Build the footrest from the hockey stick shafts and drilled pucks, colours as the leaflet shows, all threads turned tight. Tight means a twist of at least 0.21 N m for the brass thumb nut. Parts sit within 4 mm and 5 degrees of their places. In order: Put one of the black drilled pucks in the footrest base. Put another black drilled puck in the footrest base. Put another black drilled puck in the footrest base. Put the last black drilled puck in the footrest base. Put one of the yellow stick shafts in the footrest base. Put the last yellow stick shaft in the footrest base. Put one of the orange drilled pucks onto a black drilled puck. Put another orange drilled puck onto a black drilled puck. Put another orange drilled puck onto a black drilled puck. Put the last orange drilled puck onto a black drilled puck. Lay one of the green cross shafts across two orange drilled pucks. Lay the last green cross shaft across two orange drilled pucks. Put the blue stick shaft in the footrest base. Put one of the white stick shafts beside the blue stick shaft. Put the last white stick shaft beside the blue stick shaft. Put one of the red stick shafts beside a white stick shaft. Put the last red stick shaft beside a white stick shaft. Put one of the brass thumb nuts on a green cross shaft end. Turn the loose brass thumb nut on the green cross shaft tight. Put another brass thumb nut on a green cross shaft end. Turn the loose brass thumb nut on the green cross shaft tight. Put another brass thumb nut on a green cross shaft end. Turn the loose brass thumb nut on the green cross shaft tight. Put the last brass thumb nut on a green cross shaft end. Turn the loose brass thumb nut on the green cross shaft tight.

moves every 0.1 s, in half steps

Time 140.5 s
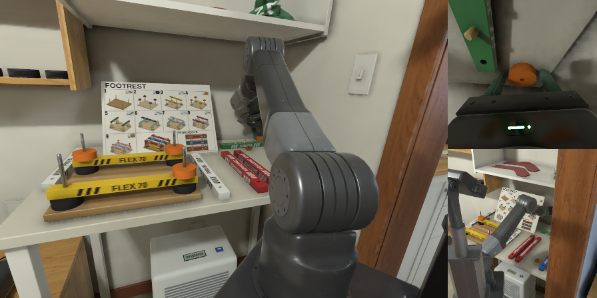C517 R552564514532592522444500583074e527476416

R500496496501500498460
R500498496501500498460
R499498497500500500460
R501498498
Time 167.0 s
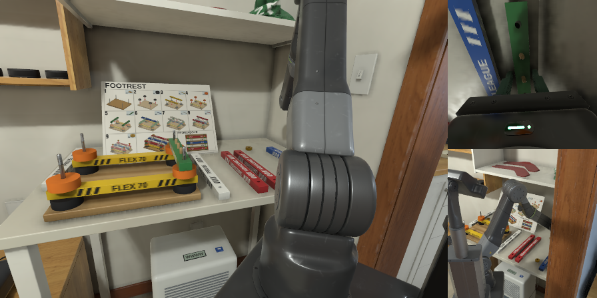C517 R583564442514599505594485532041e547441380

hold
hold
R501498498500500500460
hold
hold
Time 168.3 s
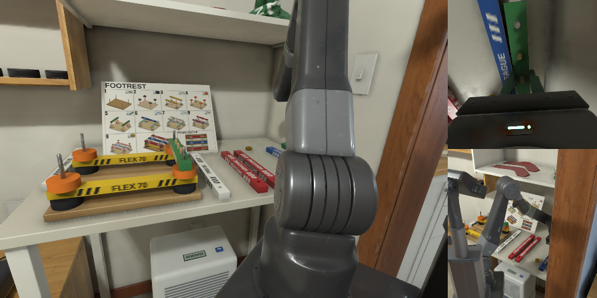C517 R574555439514599505594485532029e543437373

R401462461
R399468461498500504500
R399470461
R399472461498500504500
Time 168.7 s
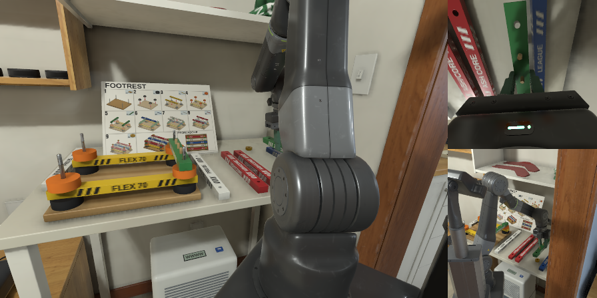C517 R552548430513599505594486532029e534431360

R399472461498500504500
R399470461498500504500
R399470461498500504500
R399470461498500504500
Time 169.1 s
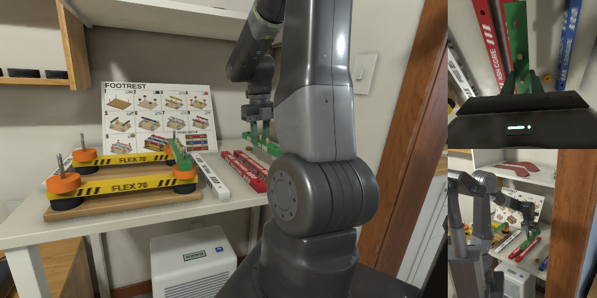C517 R530542422511599504594488532029e529427348

R399472461498500504500
R398472460498500506500
R398470460
R399470461498500504500
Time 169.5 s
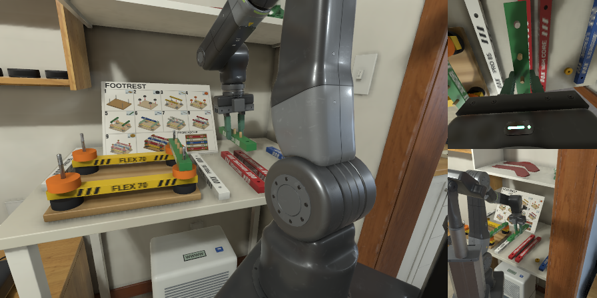C517 R508536413509600503594490532029e527426339

R399470462500500504500
R399470462
R399472461498500504500
R397472462498500506500
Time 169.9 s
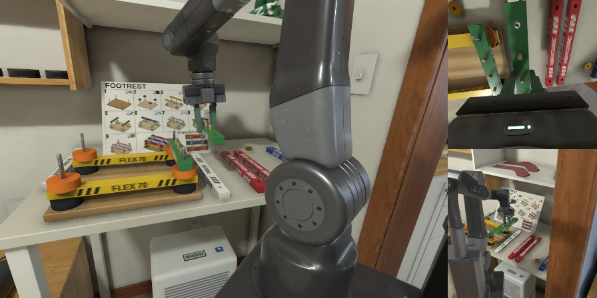C517 R486530404507600503594492532029e526426335

R397476462
R397482462498500504500
R395490461498500504500
R395496461498500504500
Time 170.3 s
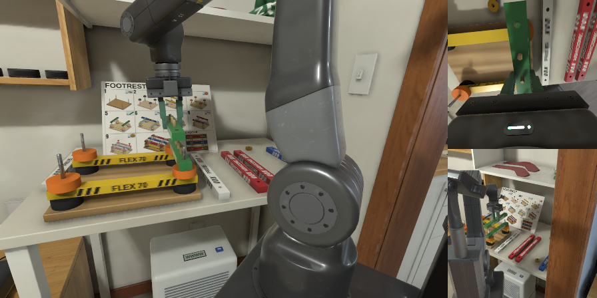C517 R463526395505600502594494532029e520426335

R395500461498500504500
R395502461498500506500
R395502461
R395502461498500504500
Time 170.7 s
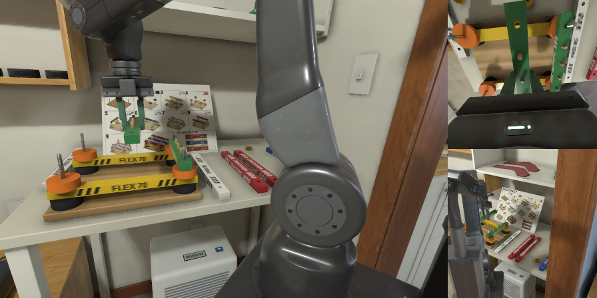C517 R441527386503600501595497532029e509429337

R396502459498500504500
R398502460498500504500
R397502462498500504500
R410502467498500504500
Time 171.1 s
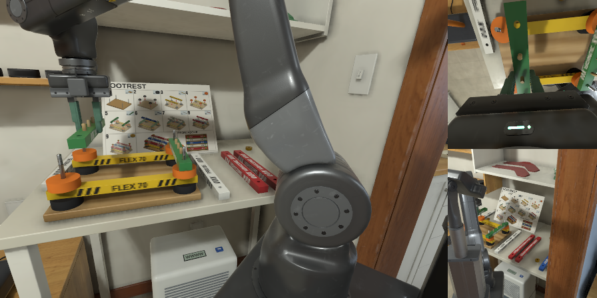C517 R418527377502600500595498533029e495434337

R434502476
R463500484
R488500493
hold
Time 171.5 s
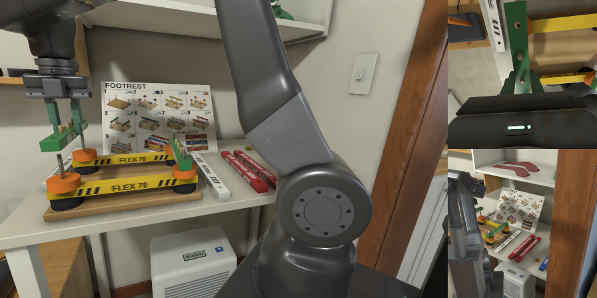C517 R411528374501600500595499533029e488436337

R502498501
hold
R502500501502498501500
R504504502504498502500
R504506502
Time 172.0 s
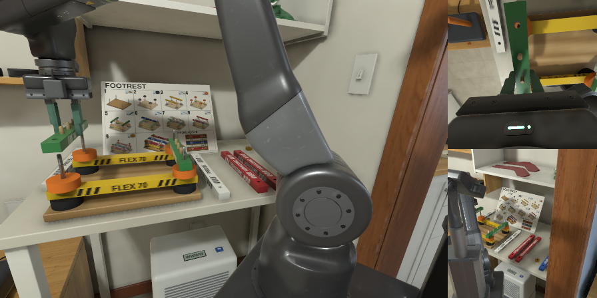C517 R411529375500600501594499533029e489436336

R504508502
R502514501
R503520499
R503516499
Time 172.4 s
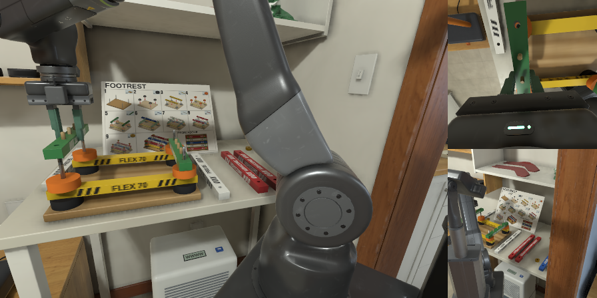C517 R411532375500600501594499533029e487437337

hold
hold
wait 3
R506498501
hold
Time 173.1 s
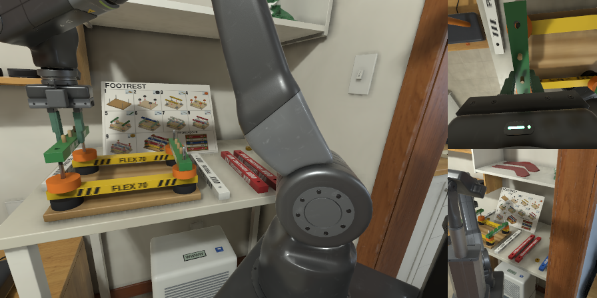C517 R411533375500600501594499533029e487437337

hold
hold
R502514501
R502532501
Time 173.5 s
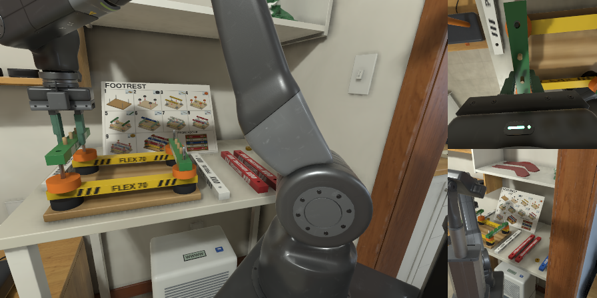C517 R411535375500600501594500533029e487437337

R502542501
R504542500
R504536500
R504536500
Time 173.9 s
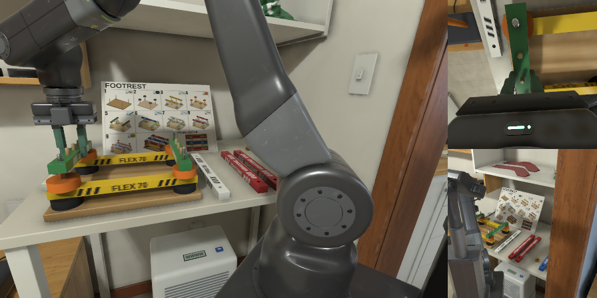C517 R411543375500600502594500533029e484439338

R503516499
R503502499
hold
hold
R503500499500500500517
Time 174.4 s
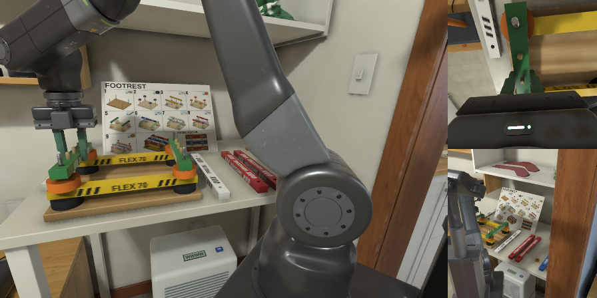C517 R411544375500600502594500533029e483439338

hold
hold
hold
hold
hold
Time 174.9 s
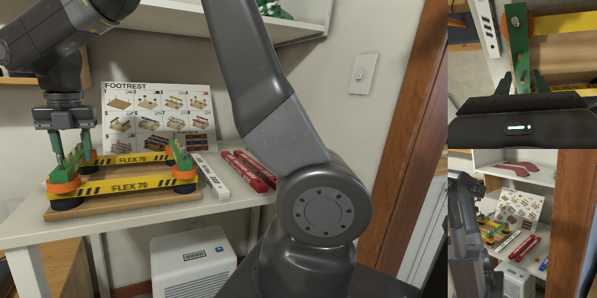C517 R411544375500600502594500533046e483439338

R503482499
R503450499
R514430504
R534432513
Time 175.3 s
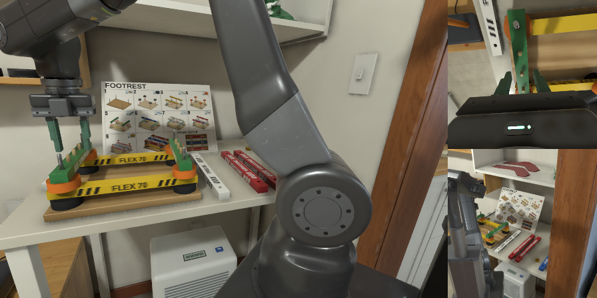C517 R412536375500600502594500533046e488437337

R560454522
R585482530498500499500
R600498537
R603502538
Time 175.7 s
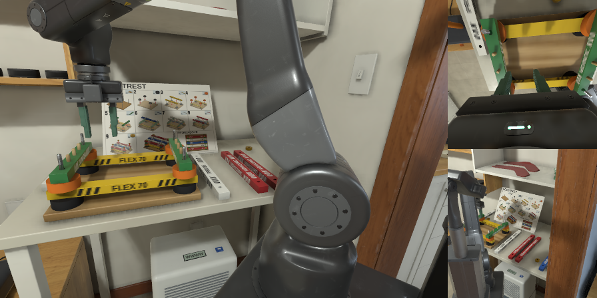C517 R429530382500600501594500533046e500432337

R604502537
R604502537
R606502537
R604502537500498500500
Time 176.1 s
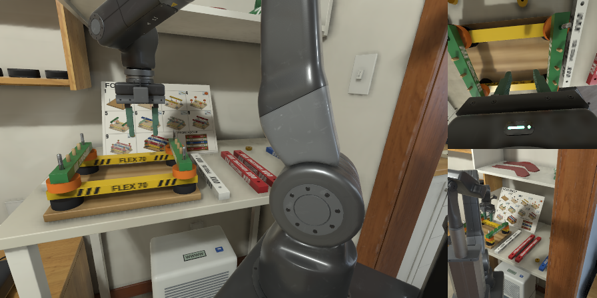C517 R452531391499600501594500533046e513428337

R604502537
R604502537
R602504536
R602506536
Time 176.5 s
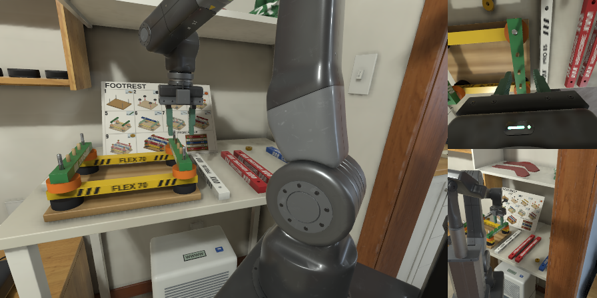C517 R474532399499600501594501534046e523426335

R603506538
R603506538
R601506538
R601506538
